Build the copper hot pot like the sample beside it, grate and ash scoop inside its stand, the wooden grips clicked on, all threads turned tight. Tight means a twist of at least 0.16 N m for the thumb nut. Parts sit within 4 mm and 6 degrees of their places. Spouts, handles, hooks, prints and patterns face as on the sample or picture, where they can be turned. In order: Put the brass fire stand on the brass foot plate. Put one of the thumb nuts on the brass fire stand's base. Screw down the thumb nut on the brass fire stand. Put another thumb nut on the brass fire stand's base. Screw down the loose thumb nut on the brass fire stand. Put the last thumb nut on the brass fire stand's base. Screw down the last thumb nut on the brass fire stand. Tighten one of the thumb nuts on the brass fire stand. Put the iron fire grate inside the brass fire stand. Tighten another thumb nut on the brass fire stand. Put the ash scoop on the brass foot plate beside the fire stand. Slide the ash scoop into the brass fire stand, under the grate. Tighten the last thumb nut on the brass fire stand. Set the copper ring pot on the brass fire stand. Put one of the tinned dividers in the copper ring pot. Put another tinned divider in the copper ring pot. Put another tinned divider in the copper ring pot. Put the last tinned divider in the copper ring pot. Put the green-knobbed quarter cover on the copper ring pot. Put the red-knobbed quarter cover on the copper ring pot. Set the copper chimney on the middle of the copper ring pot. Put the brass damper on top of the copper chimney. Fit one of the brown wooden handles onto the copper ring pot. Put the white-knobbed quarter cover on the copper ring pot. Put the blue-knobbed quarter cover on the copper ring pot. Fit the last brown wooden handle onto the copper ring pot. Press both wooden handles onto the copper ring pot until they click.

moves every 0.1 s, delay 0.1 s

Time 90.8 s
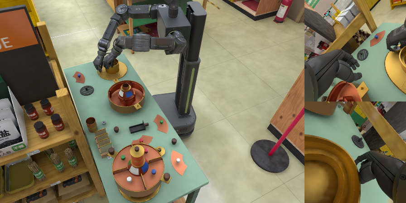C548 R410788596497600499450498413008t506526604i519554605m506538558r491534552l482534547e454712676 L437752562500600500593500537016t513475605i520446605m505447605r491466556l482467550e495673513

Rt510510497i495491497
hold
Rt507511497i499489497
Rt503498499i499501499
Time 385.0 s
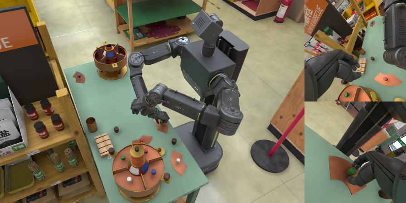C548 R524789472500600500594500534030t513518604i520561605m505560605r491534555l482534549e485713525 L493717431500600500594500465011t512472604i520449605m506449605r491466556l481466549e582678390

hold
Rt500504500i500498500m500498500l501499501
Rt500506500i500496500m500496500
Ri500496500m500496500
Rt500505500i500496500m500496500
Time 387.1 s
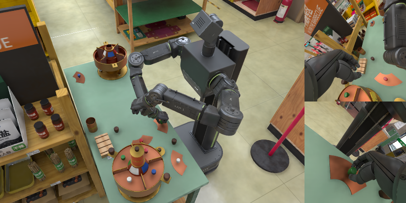C548 R524788472500600500594500534015t513526604i520555605m505553605r492535549l482533544e485713525 L493717431500600500594500465011t512472604i520449605m506449605r491466556l481466549e582678390

R493471513500511500500
R488468520500517500500t501507498r500501499l500501500
R484468526500522500500t501508498i499495499m500496498
R482472529500524500500t501509498r500501498l500501499
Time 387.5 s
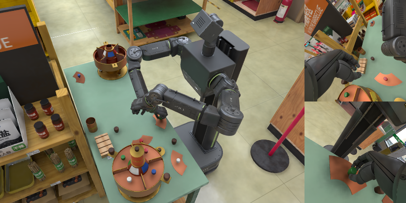C548 R521780476500600500598500522015t513526604i520555605m505553605r492535549l482534544e483707531 L493717431500600500594500465011t512472604i520449605m506449605r491466556l481466549e582678390

R481476530500526500500t501510497e491480554
R481479531500526500500
R481481530500526500500
R481482530501526500500
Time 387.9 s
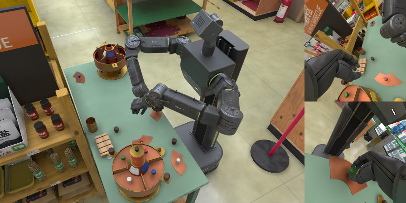C548 R514771487500600499600500490015t513527604i520555606m505553605r492536547l482535543e480699553 L493717431500600500594500465011t512472604i520449605m506449605r491466556l481466549e582678390

R481483530501526500500
R481484530500526500500e508488553
R481485530500526500500e511490553
R481486530500526500500e514490553
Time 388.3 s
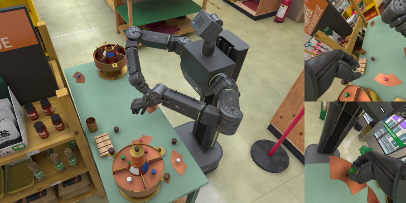C548 R509767495500600499594500465015t513527604i520555606m505553605r492536547l482535543e481696567 L493717431500600500594500465011t512472604i520449605m506449605r491466556l481466549e582678390

R481486530500526500500e516494550
R481487530500526500500e519496549
R481487530501526500500e521499547
R481488529501526500500e523501545
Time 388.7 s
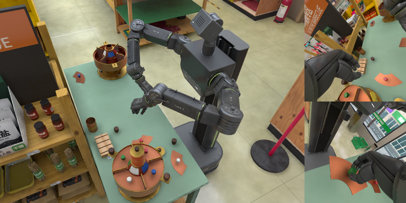C548 R503763505500600499580500439015t513527604i520555606m505553605r492536547l482535543e486693584 L493717431500600500594500465011t512472604i520449605m506449605r491466556l481466549e582677390

R481487529500526500500e526507545
R482488529500526500500e528511544
R481487530500526500500
R481488530501526500500
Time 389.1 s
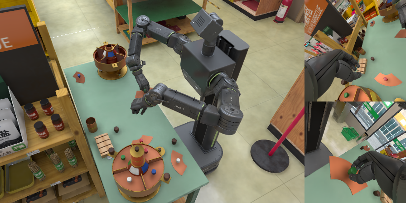C548 R496759516500600499556500417015t513527604i520555606m505553605r492536547l482535543e497696603 L493717432500600500594500465011t512472604i520449605m506449605r491466556l481466549e582677390

R481487530500526500500
R481487529500526500500
R482487529500526500500
R481487529501526500500
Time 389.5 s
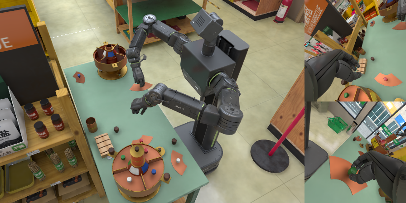C548 R489755525500600499529499404015t513527604i520555606m505553605r492536547l482535543e508700614 L493717432500600500594500465011t512472604i520449605m506449605r491466556l481466549e582677390

R482487529501526500500
R481487529501526501500
R481487529500526501500
R481488529500526501500
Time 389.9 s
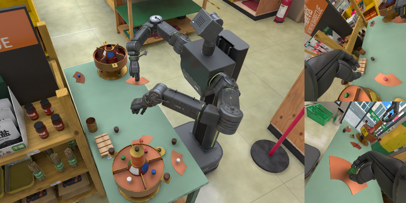C548 R484751534500600500504500400015t513527604i520555606m505553605r492536547l482535543e516704620 L493717432500600500594500465011t512472604i520449605m506449605r491466556l481466549e582677390

R482487529500526500500e525518511
R482487529501526500500e523516511
R482487529501526500500e520515508
R481487529501526500500
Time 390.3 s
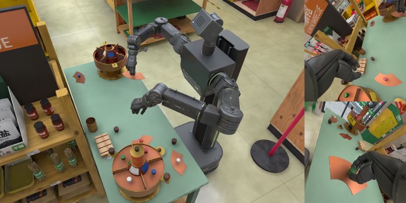C548 R478747543500600500475500403015t513527604i520555606m505553605r492536547l482535543e525709624 L493717432500600500594500465011t512472604i520449605m506449605r491466556l481466549e582677390

R481487529500526500500t501508498i500494498
R485489524500522501500
R491492516500514501500
hold
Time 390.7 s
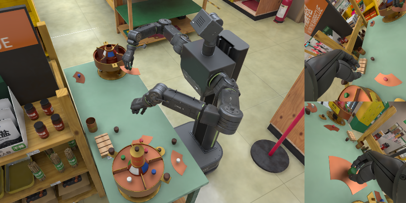C548 R472744553500600500449500414015t513526604i521554605m505553605r492536547l482535543e532713626 L493717432500600500594500465011t512472604i520449605m506449605r491466556l481466549e582677390

hold
hold
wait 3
R502499498
hold
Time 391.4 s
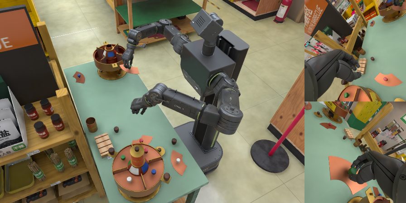C548 R471743553500600500447500415015t513526604i521554605m505553605r492536547l482535543e532713627 L493717432500600500594500465011t512472604i520449605m506449605r491466556l481466549e582677390

R502499498
hold
hold
hold
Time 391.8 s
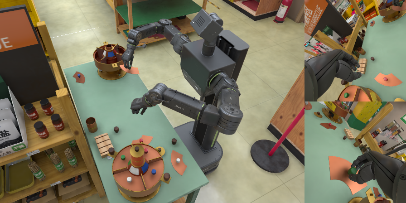C548 R471743553500600500447500415015t513526604i521554605m505553605r492536547l482535543e532713627 L493717432500600500594500465011t512472604i520449605m506449605r491466556l481466549e582677390

R496495509500508500500
R489491518500517500500
R484488526500523500500
R482487529500526500500
R482487529500526500500t502510497e505505501
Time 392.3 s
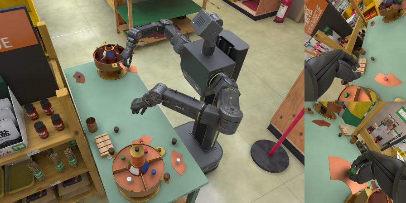C548 R468741558500600500434500425015t513526604i521554605m505553605r492536547l482535543e534714627 L493717432500600500594500465011t512472604i520449605m506449605r491466556l481466549e582677390

R481487529501526501500e503503501
R481487529501526501500e500497500
R482487529501526500500e501490502
R482486529500527500500e499485501
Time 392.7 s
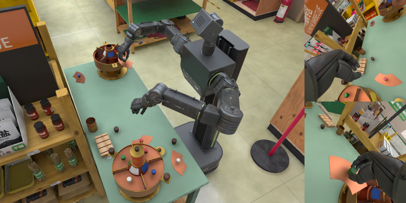C548 R462738567500600500417500444014t513526604i521554605m505553605r492536547l482535543e535715627 L493717432500600500594500465011t512472604i520449605m506449605r491466556l481466549e582677390

R482486529500527500500e498482501
R482487528500526501500e498483501
R482487528501526501500e497483501
R481487528501526501500e493485499
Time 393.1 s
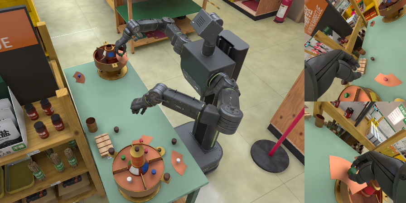C548 R456734576501600500404501471014t513527604i521554605m505553605r492536547l482535543e535710628 L493717432500600500594500465011t512472604i520449605m506449605r491466556l481466549e582677390

R481486529501526501500e492484498 Le499500500
R481487529500526500500e490486497
R482487528500526500500e489486496 Le499500500
R482487528500526500500e488487495
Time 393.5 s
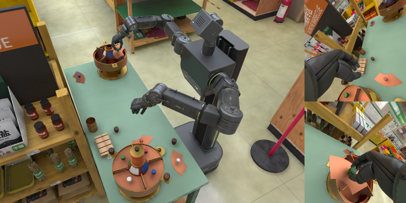C548 R450730586500600500400500500014t513527604i521554605m505553605r492536547l482535543e534705628 L493717432500600500594500465011t512472604i520449605m506449605r491466556l481466549e582677390

R482488528501526501500e488486494
R482488528501526501500e487480494 Le499499501
R482489529501526501500e488476493
R482490529500527500500e487471491
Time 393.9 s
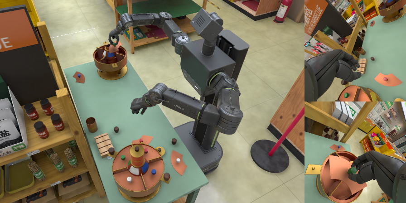C548 R443726597500600500405500532014t513527604i521555605m505553605r492536547l482535543e529698626 L493717432500600500594500465011t512472604i520449605m506449605r491466556l481466549e582677390

R482491528500526500500e487470490
R482493528500526500500e485471488
R482494527501526501500e483472486
R482496528501526501500e481474484
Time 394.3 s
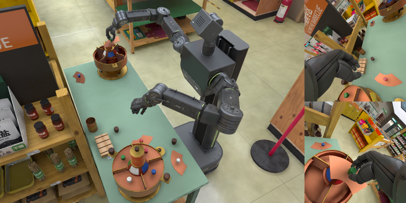C548 R438724605501600500417501555014t513527604i521555605m505553605r492536547l482535543e526691623 L493717432500600500594500465011t512472604i520449605m506449605r491466556l481466549e582677390

R482499528501526501500e480472481
R482503528501526501500e478469477
R482508528501526500500e475469472
R482516527501525500500e471473468
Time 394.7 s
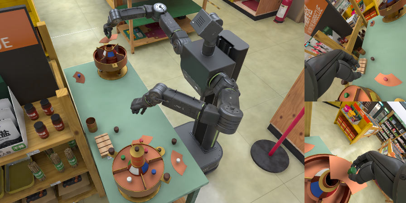C548 R431724615501600500437501577014t513527604i521555605m505553605r492536547l482535543e520682618 L493717432500600500594500465011t512472604i520449605m506449605r491466556l481466549e582677390

R483524526501524500500e468481466
R487532521501519501500e470489470
R491536515501514501500
R496532509500508501500
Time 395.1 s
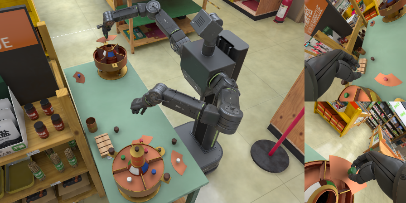C548 R425731623501600500459501591014t513527604i521555605m505553605r492536547l482535543e510675608 L493717432500600500594500465011t512472604i520449605m506449605r491466556l481466549e582677390

R499525505
R501514502500502501500
hold
hold
